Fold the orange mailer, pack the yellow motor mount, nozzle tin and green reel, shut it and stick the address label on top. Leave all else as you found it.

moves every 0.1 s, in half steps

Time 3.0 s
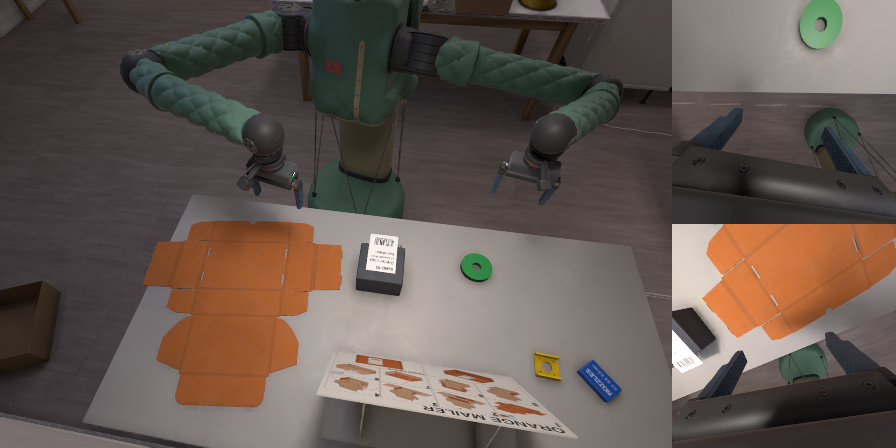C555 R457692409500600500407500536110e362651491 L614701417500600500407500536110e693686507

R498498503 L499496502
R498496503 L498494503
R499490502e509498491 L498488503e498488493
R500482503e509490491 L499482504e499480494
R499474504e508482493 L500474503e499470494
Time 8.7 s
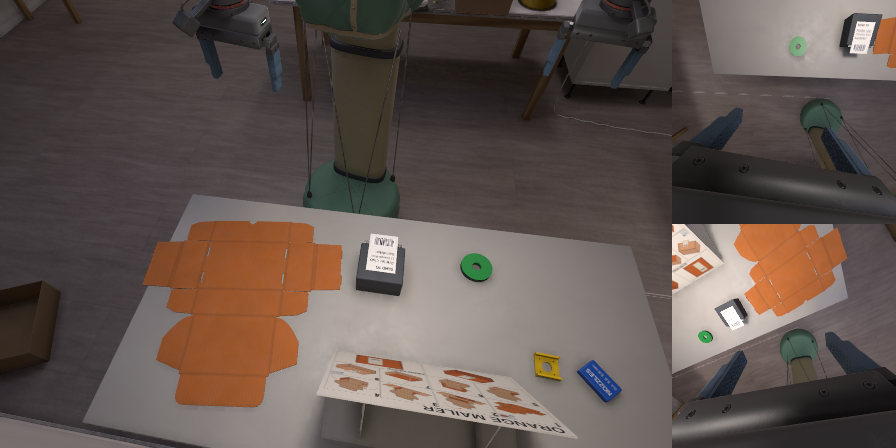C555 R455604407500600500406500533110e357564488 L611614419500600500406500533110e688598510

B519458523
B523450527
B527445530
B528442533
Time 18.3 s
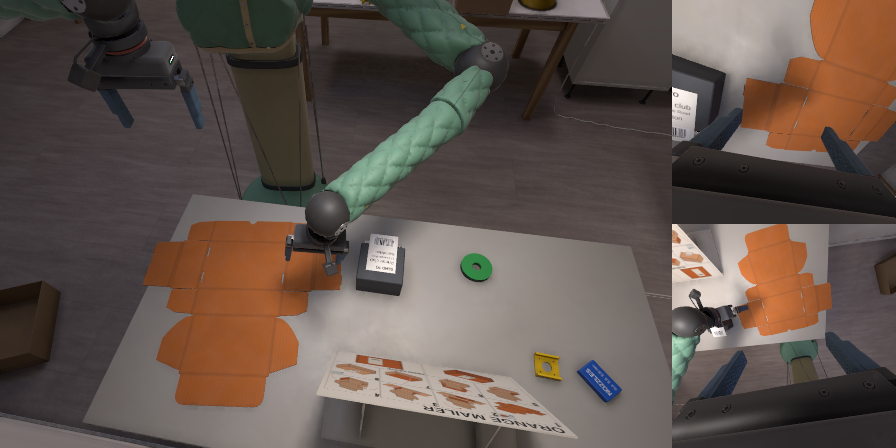C555 R425604379500600500400500504110e308563426 L480702370480598509402480498110e577629457

L491498486496504492500e476472462
L493496485495502489500e473476463
L496494485495502489500e475478467
L498496486496502492500e475476467
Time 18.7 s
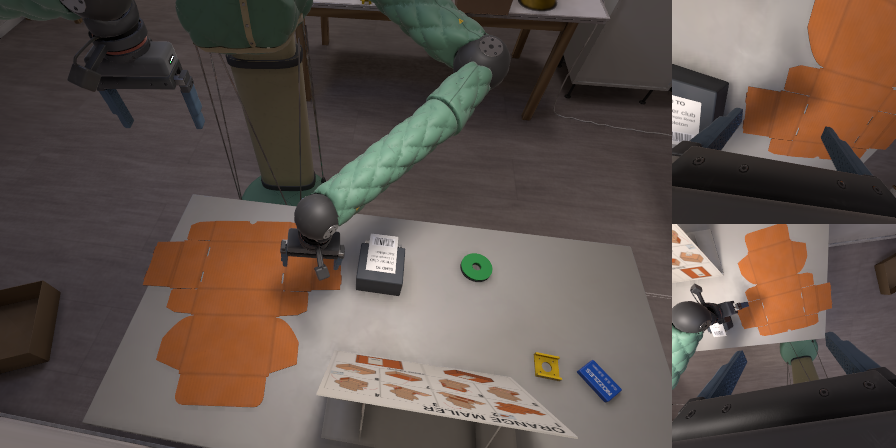C555 R425604379500600500400500504110e308563426 L479702366487599506401487501110e574622452

L498494486496500492500e475474467
L498492486496500492500e475478470
L499492487498502493500e476482472
L504494488498502493500e477480473
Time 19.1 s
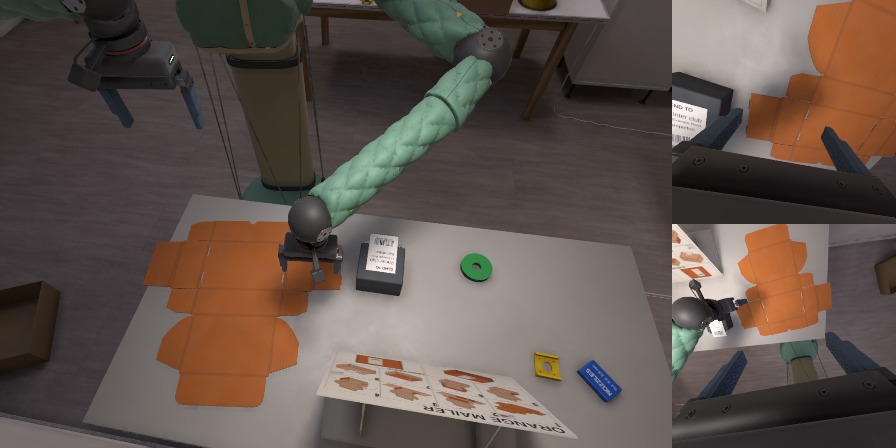C555 R425604379500600500400500504110e308563426 L479701363492600504400492502110e572616448

L504494488498500493500e478484476
L503494490496500495500e479484477
L501492491496502495500e481490481
L503492492496502495500e481490481
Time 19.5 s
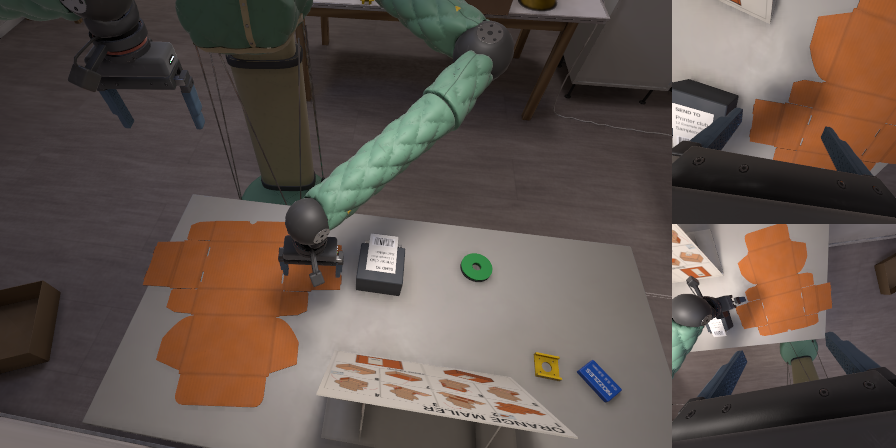C555 R425604379500600500400500504110e308563426 L480701360496600502400496502110e570611445

L503492492496500495500e480490480
L502492494498500496500e478492479
L502496497498500496500e482498484
L502494497e482498484
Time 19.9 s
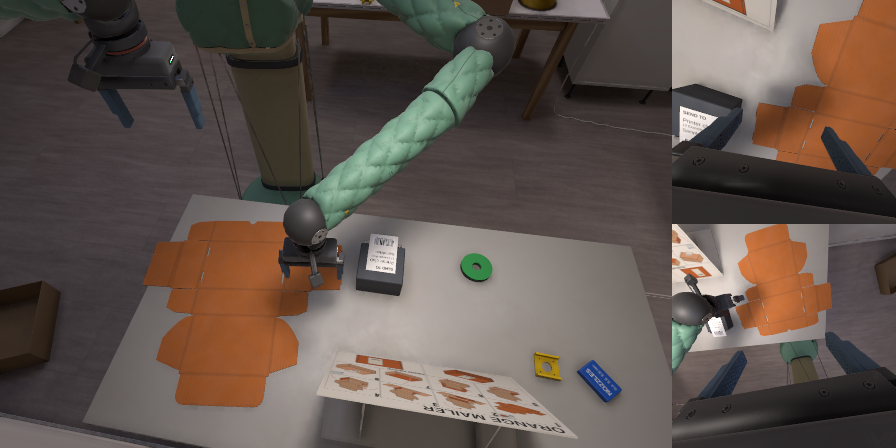C555 R425604379500600500400500504110e308563426 L481700358499600500400499502110e569608443

L501494498500500497500e482498484
L500494500
L500496500
L500496500498500499500
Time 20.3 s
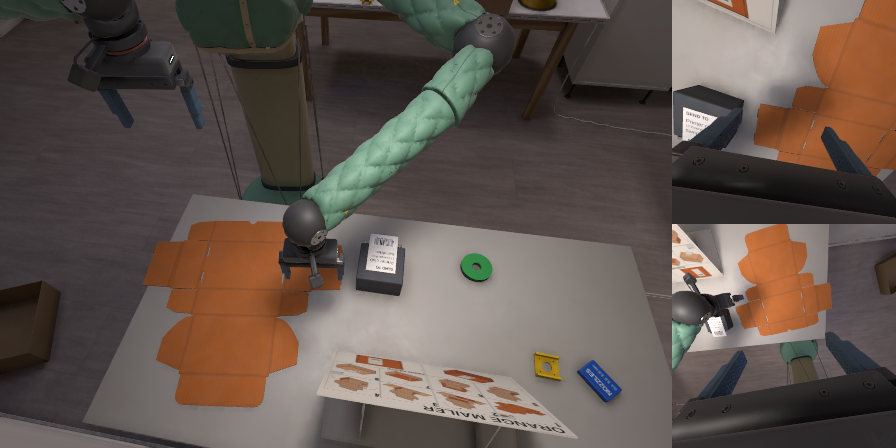C555 R425604379500600500400500504110e308563426 L482700358500600500400500503110e569607443

hold
L498496503
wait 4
L496494505
hold
